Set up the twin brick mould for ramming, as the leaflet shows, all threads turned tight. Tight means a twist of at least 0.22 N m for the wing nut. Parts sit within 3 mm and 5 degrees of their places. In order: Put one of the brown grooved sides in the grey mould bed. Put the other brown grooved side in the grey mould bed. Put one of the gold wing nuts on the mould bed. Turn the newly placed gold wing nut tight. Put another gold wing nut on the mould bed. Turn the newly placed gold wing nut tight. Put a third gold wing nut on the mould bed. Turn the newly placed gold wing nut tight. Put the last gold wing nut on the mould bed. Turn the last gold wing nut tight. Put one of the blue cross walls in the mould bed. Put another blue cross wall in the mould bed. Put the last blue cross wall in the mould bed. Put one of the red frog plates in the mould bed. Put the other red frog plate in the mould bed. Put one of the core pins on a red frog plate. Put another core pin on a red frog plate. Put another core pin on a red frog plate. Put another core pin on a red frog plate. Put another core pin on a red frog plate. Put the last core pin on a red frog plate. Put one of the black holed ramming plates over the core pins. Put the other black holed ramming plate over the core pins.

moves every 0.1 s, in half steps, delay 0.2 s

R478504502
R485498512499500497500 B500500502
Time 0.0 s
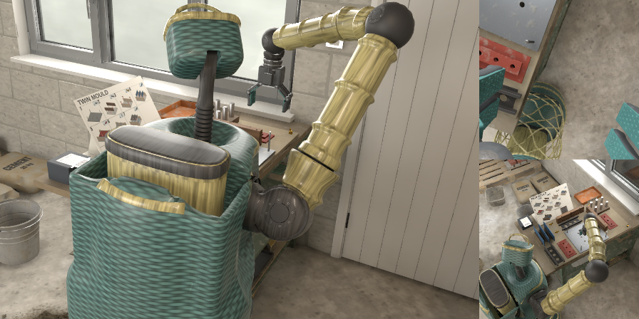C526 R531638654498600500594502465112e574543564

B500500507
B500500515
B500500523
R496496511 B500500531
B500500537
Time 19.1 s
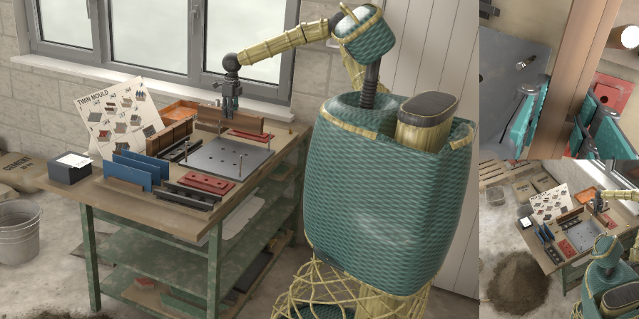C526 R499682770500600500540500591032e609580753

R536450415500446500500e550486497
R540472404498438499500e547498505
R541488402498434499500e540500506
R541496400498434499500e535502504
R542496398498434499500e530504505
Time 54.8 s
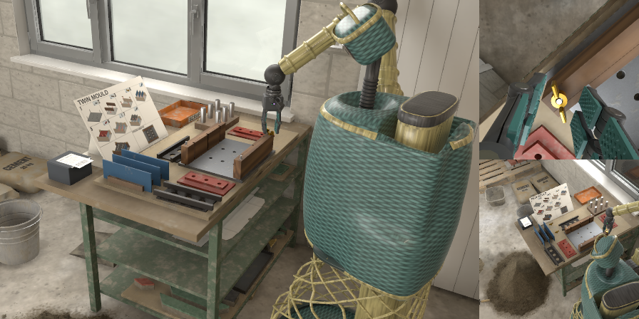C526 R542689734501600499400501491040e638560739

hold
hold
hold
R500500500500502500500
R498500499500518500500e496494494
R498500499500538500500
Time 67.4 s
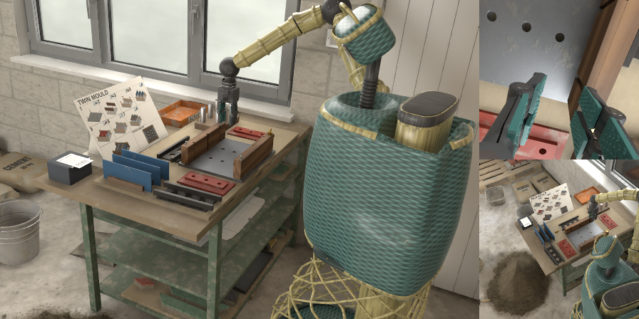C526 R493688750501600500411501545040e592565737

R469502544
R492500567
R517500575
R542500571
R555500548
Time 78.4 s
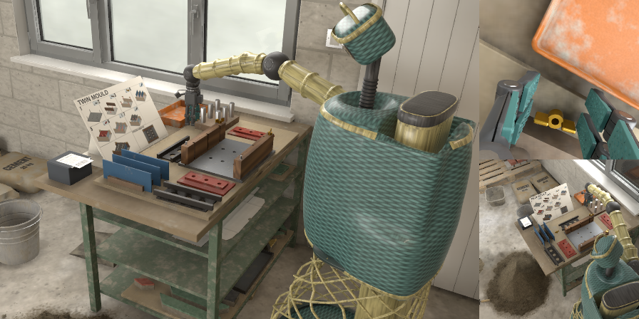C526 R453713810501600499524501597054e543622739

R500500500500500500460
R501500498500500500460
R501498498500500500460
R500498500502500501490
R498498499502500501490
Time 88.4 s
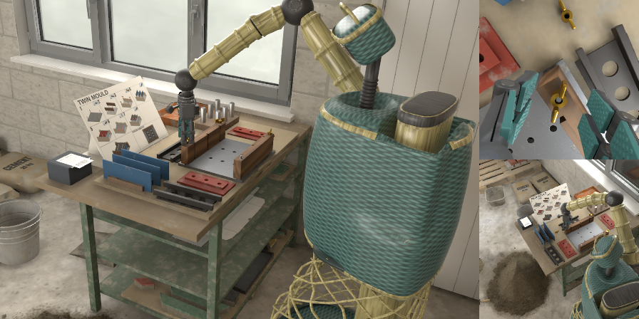C526 R457687700501600500474501596058e553560700

hold
hold
hold
R504500500e505500508
R534498500
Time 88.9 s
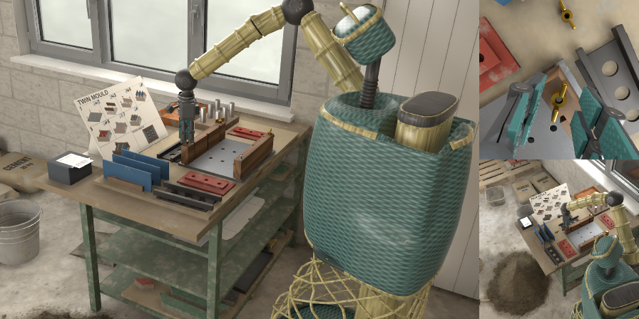C526 R457688700501600500474501596040e553560700

R561498497
R560496482
R539500463
R502502449
R471500445
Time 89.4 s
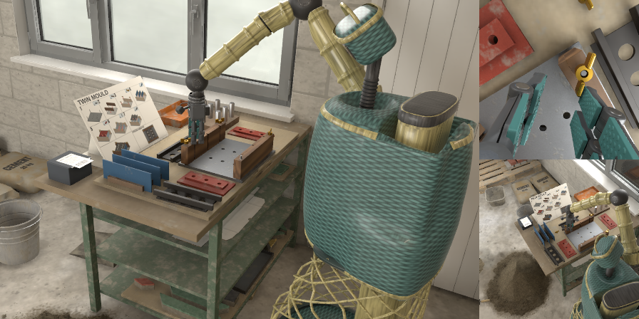C526 R468687696501600500474500596040e560554700

R443500453
R424500468
R423502495
R435502519
R465500538
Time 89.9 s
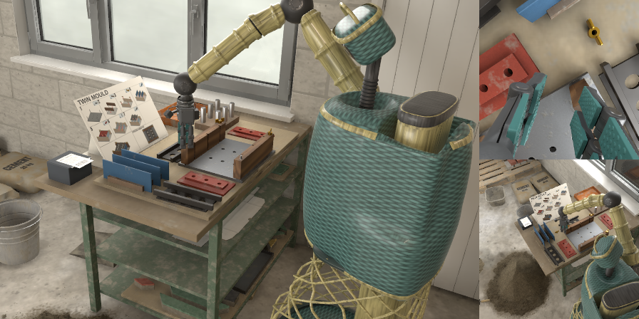C526 R453687687502600500474500596040e549559693

R495500549
R529500553e528496538
R557500547
R577498528
R579496506
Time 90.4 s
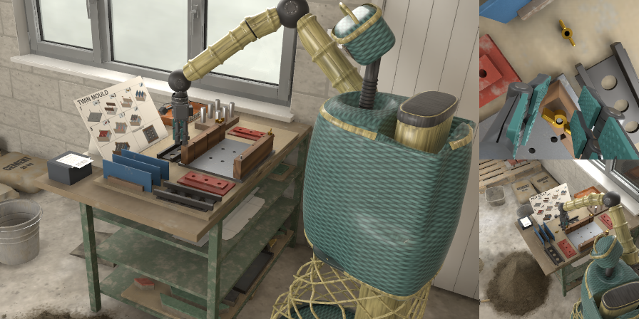C526 R455688699501600499474501596039e552561701

R561498480
R537502463
R504500450
R473500445
R443500453
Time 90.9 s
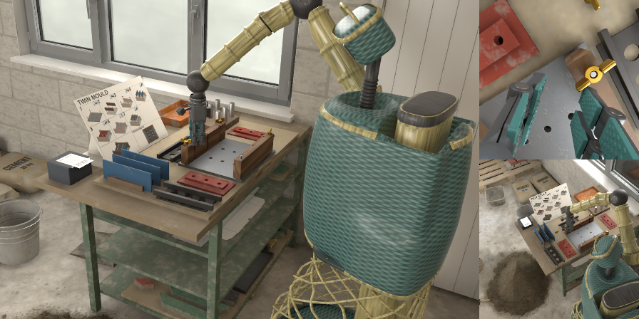C526 R467688693501600500474500596040e559554698

R424502470
R423502495
R436502517e465538513
R465500538
R494500551
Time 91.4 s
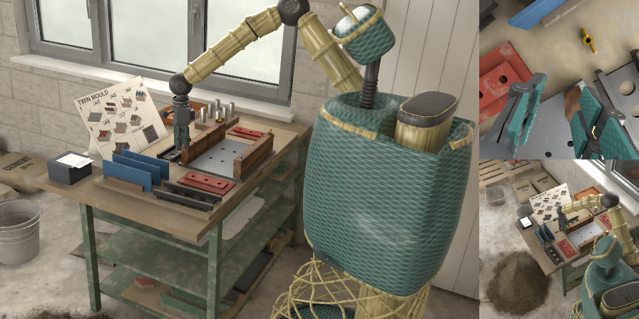C526 R450688688502600500474501596040e547562694

R529498553
R557500547
R577498528
R579498506
R563498481
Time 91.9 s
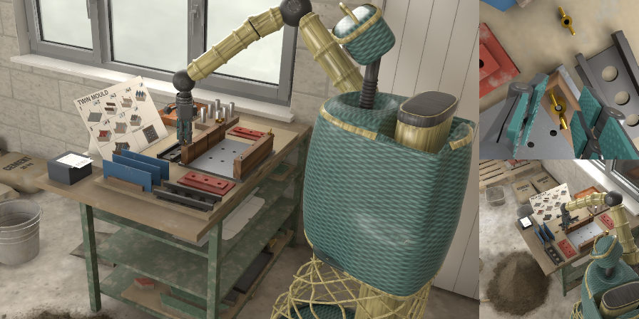C526 R459688700501600499474501596040e555559701

R538500461
R504500450
R471500445
R442500455
R424500470e449534488
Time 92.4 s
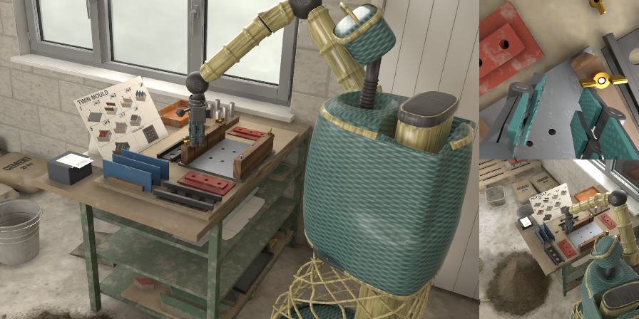C526 R464688689501600500474500597040e557554696

R423502495
R436502517
R465500538
R496500550
R529500553
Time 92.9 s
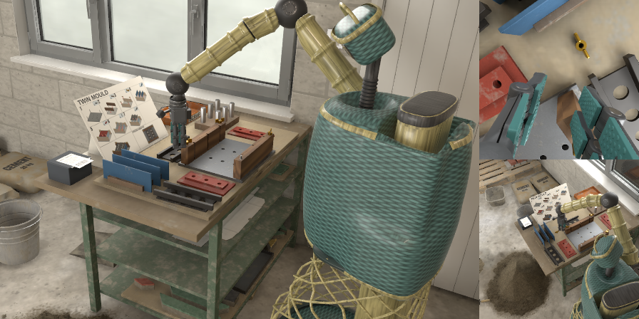C526 R449688691502600500474501597039e547563696

R557500547
R576498530
R579498506
R563500481
R538500461
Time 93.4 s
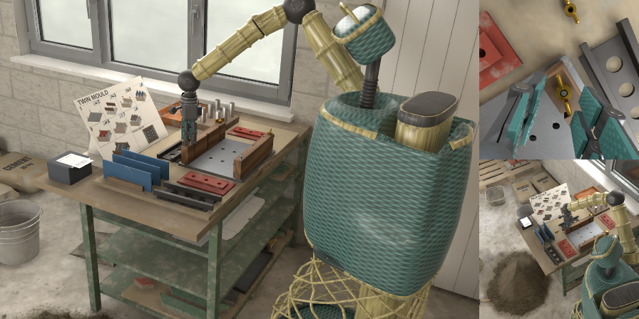C526 R463688700501600500474501596040e558557701

R502498449e493492478
R471500445
R442502455
R424502470
R425500496
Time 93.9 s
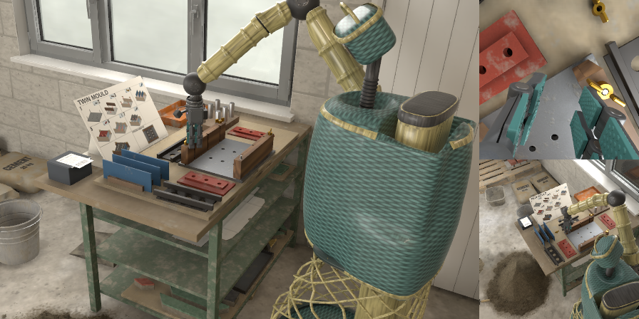C526 R462688688501600500474500597040e554556695

R438502518
R465500538
R495500549
R529498553
R550500548
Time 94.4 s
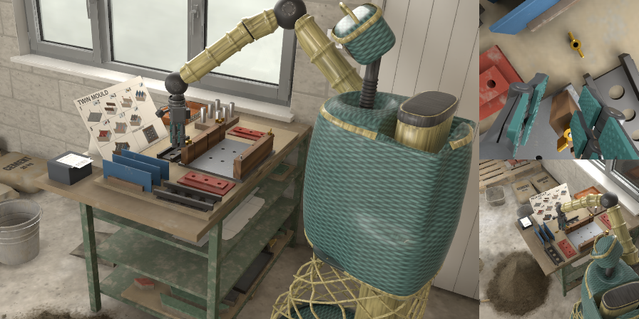C526 R449689693502600500474501596039e547563697

R542500530
hold
hold
R499500497
R502498501500500500460
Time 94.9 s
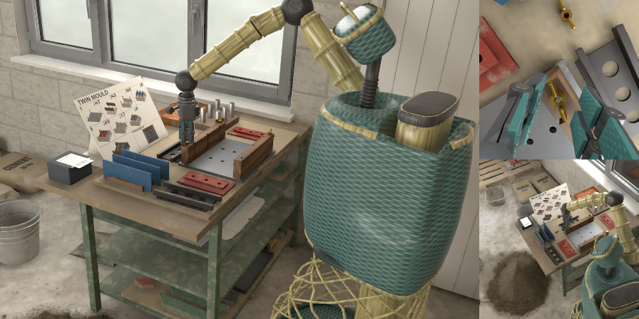C526 R456689700501600500474501596040e553561701

hold
hold
hold
hold
hold
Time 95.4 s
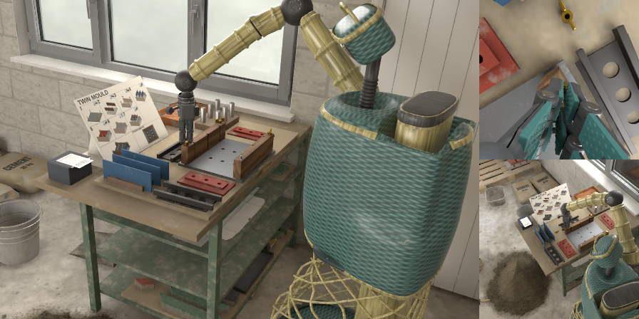C526 R456689700501600499474501596004e553560701

R500500500500504500500
R499500502500520500500
R501500503500536500500e495492479
R501500503502546501500
R501500503503546499500
R500500500503530499500
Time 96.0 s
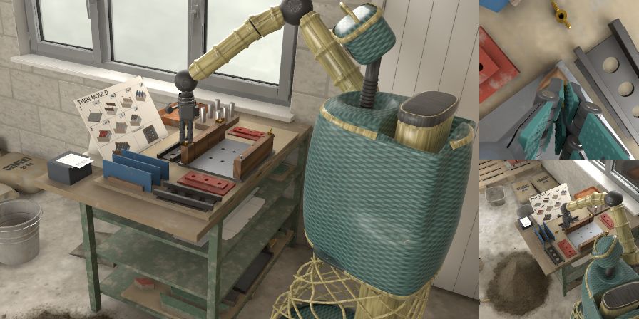C526 R456689700501600499491501600004e552559697

hold
hold
R501500503
hold
R501500503500504500534
